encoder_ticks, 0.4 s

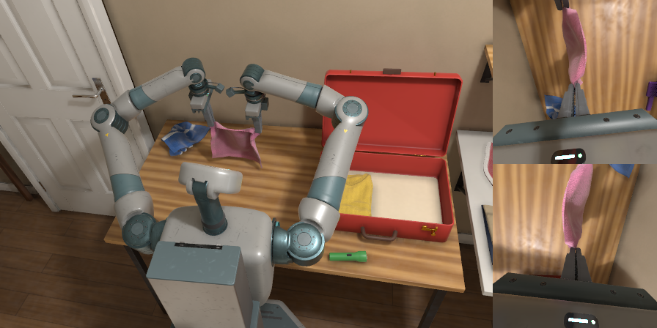R joints 110 20 -83 95 103 -98 -9, 595 -36 1002, 13 3 -99, 99 -9 13, 2. L joints 111 33 -82 97 104 -101 -28, 608 150 1021, 13 -3 -99, -99 8 -13, 4. Torso joints 523. Base. Camera -574 -287 2050, 67 18 -72, 15 -98 -11
3299,2281,1100,3131,3220,935,1951,2,3309,2420,1110,3152,3228,895,1732,4,523,0,0,2048

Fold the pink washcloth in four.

3331,2270,1106,3113,3235,892,1934,1,3324,2410,1106,3156,3230,882,1756,2,523,0,0,2048
